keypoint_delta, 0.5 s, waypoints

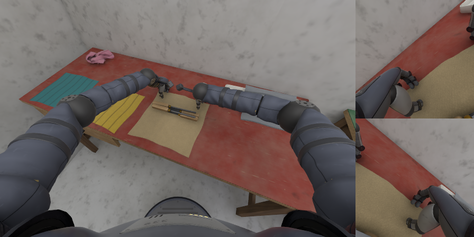R 121 591 523, 1 100 2, 38 -3 93, 34, tips 15 22 125, 23 72 126, 6 71 125, -10 41 66, -21 39 59. L -78 591 606, 1 100 2, -37 2 -93, 35, tips 14 -22 124, 23 -72 125, 6 -71 125, -10 -40 66, -21 -39 60. Base. Head 0 54. Camera 1407, 0 81 58, 100 0 0

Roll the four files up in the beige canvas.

R499504498504501508496501489t500504500i500493500m500495500l500500500 L499505498504499509495500489t501494501i500504500m500505500r500500500l500500500 B500500500 E499500
